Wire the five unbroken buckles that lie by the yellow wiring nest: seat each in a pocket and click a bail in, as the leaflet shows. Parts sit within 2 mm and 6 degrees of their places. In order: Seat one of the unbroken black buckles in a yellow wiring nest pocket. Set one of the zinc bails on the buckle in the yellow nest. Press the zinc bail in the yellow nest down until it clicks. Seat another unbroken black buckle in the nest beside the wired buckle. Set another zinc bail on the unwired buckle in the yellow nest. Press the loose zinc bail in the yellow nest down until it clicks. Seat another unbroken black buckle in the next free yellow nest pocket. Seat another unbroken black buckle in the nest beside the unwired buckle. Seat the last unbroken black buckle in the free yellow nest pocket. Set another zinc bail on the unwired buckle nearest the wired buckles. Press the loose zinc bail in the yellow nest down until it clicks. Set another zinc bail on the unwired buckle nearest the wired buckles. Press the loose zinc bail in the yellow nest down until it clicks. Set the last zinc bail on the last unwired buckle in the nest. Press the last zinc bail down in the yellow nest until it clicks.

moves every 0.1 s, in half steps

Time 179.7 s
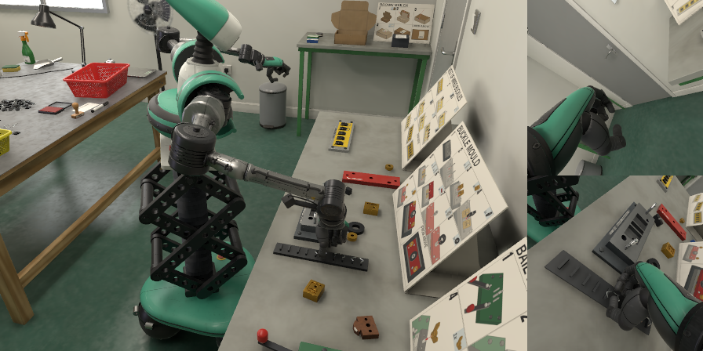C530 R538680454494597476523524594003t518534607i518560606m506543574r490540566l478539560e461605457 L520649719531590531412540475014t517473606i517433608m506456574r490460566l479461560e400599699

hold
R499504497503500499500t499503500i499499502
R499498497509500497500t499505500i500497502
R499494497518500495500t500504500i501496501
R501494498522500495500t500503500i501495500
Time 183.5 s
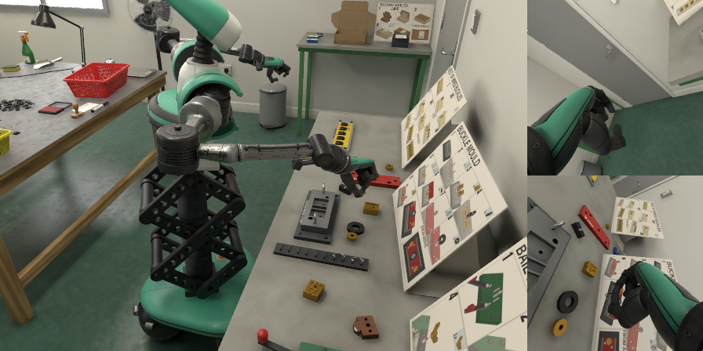C530 R571654486549585481555487582000t518540606i520551608m507544567r490542559l478540554e455605457 L520649719531590531412540475014t517473606i517433608m506456574r490460566l479461560e400599699

R577502583524518477500r500501498
R566502575522516481500e563512498
R557504570521514482500e559532500
R551502573521514485500
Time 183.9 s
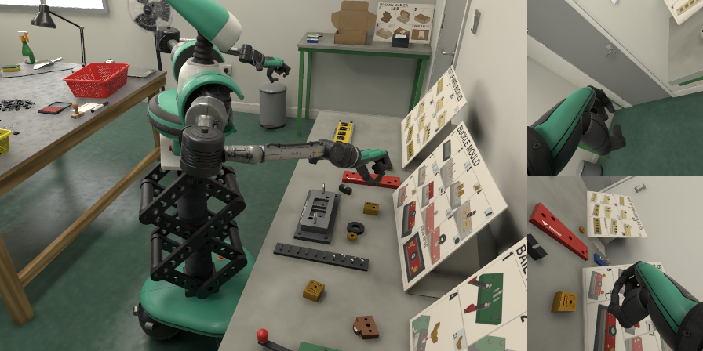C530 R585654503558580488561466572000t518540606i520551608m507544565r490543557l478541552e468607457 L520649719531590531412540475014t517473606i517433608m506456574r490460566l479461560e400600699

R546502577524514489500
R544502588525516490500
R539500601530518493500m500500499
R536498614534518496500
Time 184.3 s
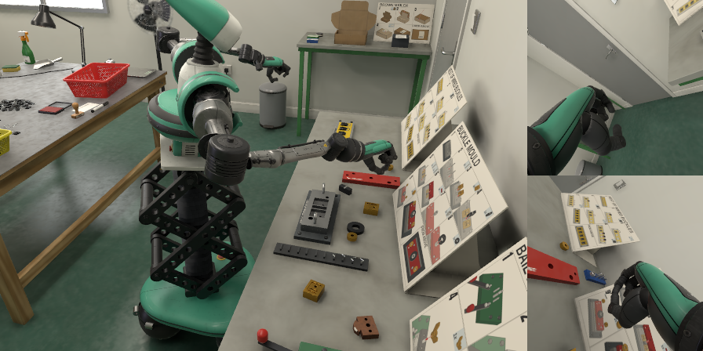C530 R594654521563578496566450557000t518540606i520551608m507544565r490543557l478541552e482612459 L520649719531590531412540475014t517473606i517433608m506456574r490460566l479461560e400600699

R535500620535518497500
R533500623537518498500e607490548
R527500624538520500500e609492560
R519498626536520504500
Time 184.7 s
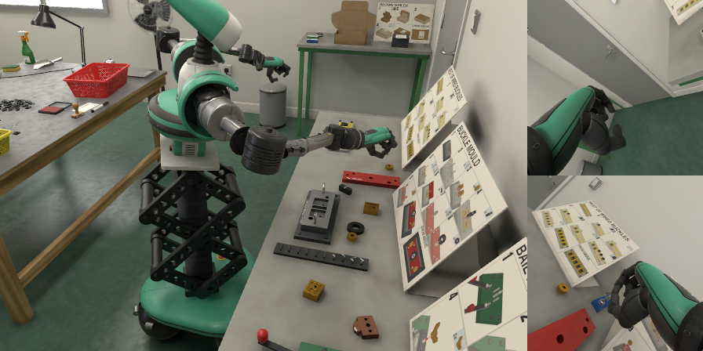C530 R601654546564577508571438534000t518540606i520551608m507544564r490543557l478541552e504610468 L520649719531590531412540475014t517473606i517433608m506456574r490460566l479461560e400600699

R504500626534520510500
R490500627531520515500e586504581
R478500624529520518500e579500589
R469498625526520522500e573498597
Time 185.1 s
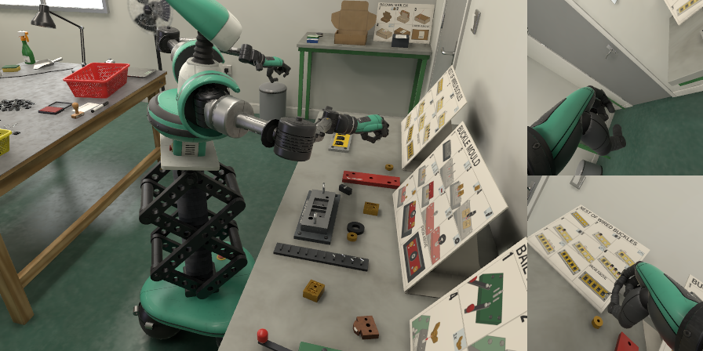C530 R600654573558580517580440509000t518540606i520551608m507544564r490543557l478541552e522611485 L520649719531590531412540475014t517473606i517433608m506456574r490460566l479461560e400599699

R467498626525522523500e566506604
R467498626524522522500e558510613
R468500624523522524500e547512616
R469504618519520526500e535512620
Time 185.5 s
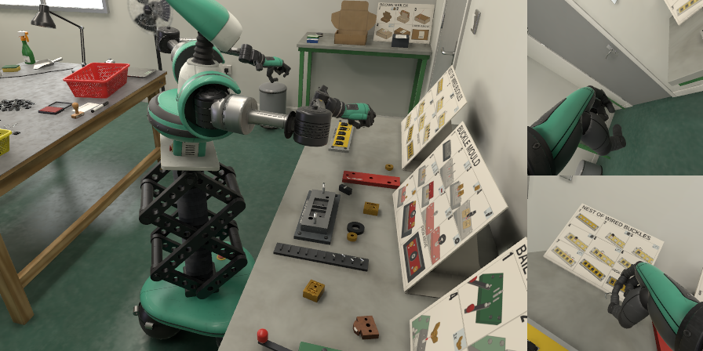C530 R593654599548585523588454486000t518540606i520551608m507544564r490543557l478541552e534613508 L520649719531590531412540475014t517473606i517433608m506456574r490460566l479461560e400600699

R472514610514520530500e524512618
R476528596504518534500e514512616
R483550582493516541500e504518612
R489558569486512543500e495518608
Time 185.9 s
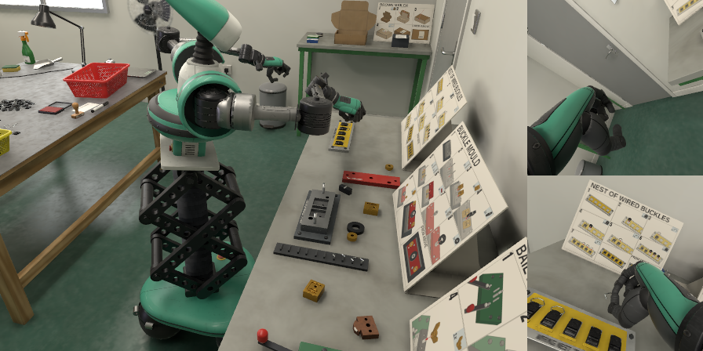C530 R588661619529593521593477472000t518540606i520551608m507544564r490543557l478541552e537615532 L520649719531590531412540475014t517473606i517433608m506456574r490460566l479461560e400600699

R491562558485510542500e486518603
R491554547484508535500e482514591
R494538532489506524500
R496524517493504515500
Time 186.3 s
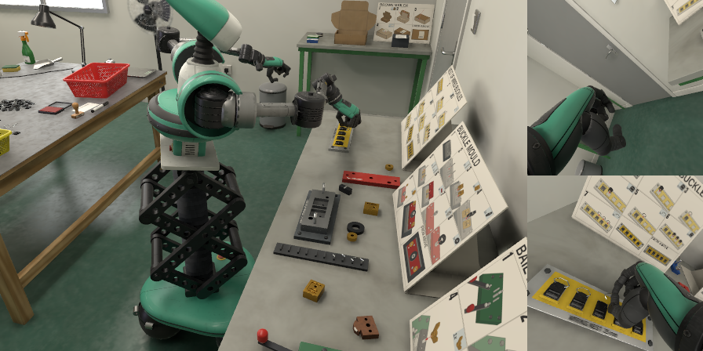C530 R585671628507599511595497468000t518540606i520551608m507544564r490543557l478541552e534619550 L520649719531590531412540475014t517473606i517433608m506456574r490460566l479461560e400600699

Rt500503499
R500502500t500502499m500500501r500499501
Rm500500502r500499502l501499501
Ri500498499m500500503l501499502
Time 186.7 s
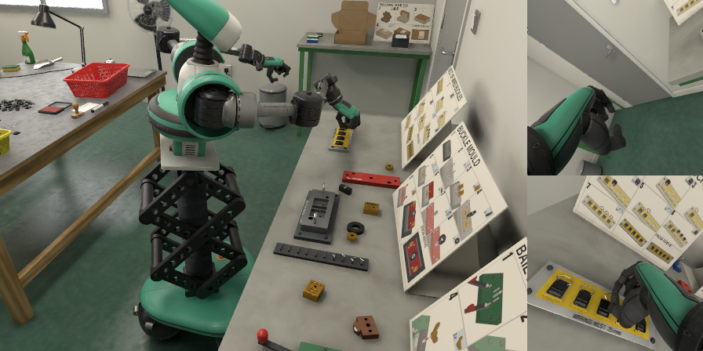C530 R585673630502600509594501467000t518540606i520550608m507544565r490542558l478541552e533619552 L520649719531590531412540475014t517473606i517433608m506456574r490460566l479461560e400600699

R500500500r500500502
R503504499m500500502
R503512499500502500500
R504518498l500500501
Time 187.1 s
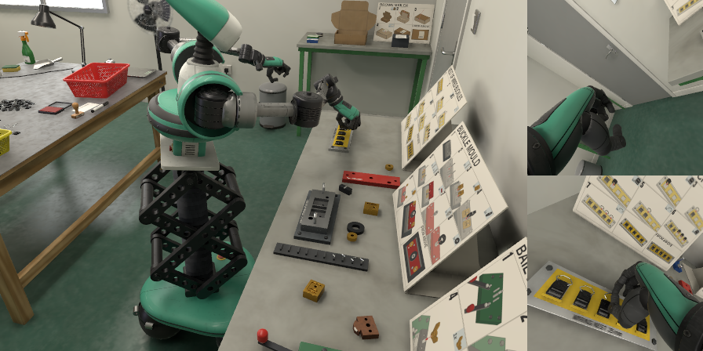C530 R585675630503600509594501466000t518540606i520550608m507544568r490542560l479540554e533620553 L520649719531590531412540475014t517473606i517433608m506456574r490460566l479461560e400600699

R504520498503500499500
R503518499503500499500
R500514500
R500508500
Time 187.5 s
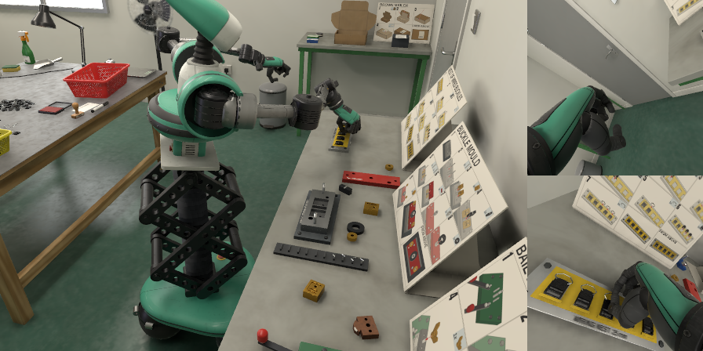C530 R586678630503599510594501466000t518540606i520550608m507544568r490542560l478540555e533622553 L520649719531590531412540475014t517473606i517433608m506456574r490460566l479461560e400600699

R500504500
hold
hold
hold
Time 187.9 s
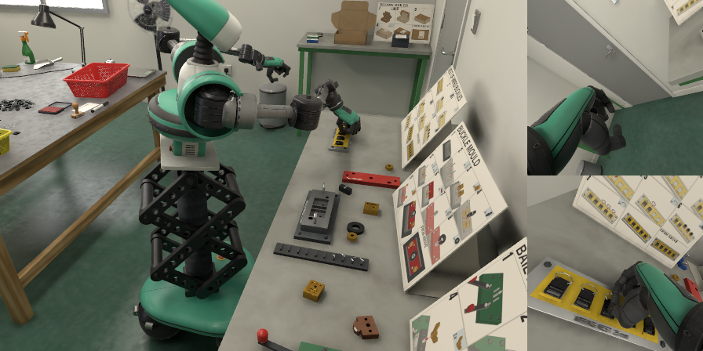C530 R586679630503599510594501466000t518540606i520550608m507544568r490542560l478540555e533622553 L520649719531590531412540475014t517473606i517433608m506456574r490460566l479461560e400600699

hold
Rt500501499i500499499
Rt500501500i500499500
R501498498t500499500i500501500
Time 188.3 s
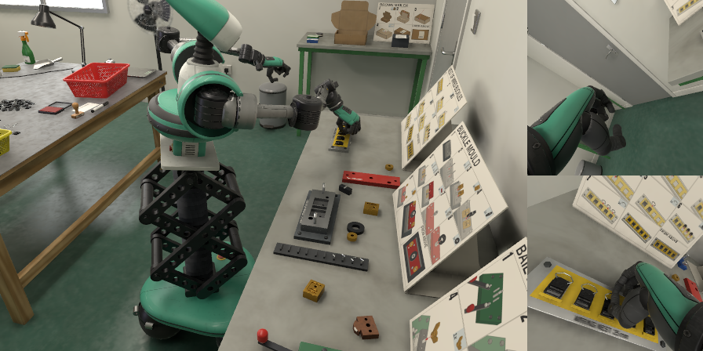C530 R586679630503599510594501466000t518540606i520550608m507544568r490542560l478540555e533622553 L520649719531590531412540475014t517473606i517433608m506456574r490460566l479461560e400600699

Rt500498500i500502500
Rt500497500i500503500
Rt500496500i500504500
Rt500498500i499505500m500500503r500500502l500500502
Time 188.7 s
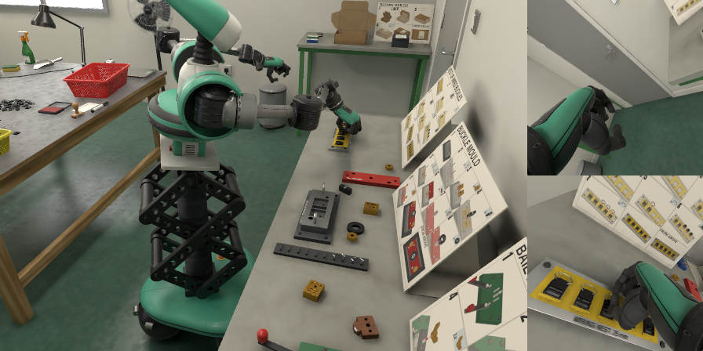C530 R586679629503599510594501466000t518536606i520554608m507544568r490542560l478540555e533622553 L520649719531590531412540475014t517473606i517433608m506456574r490460566l479461560e400600699

Rt500501500m500499504r500498503
Rt500501500m500499505r500498503
Rm500500502r500499503l500500502
R501498498m500500502
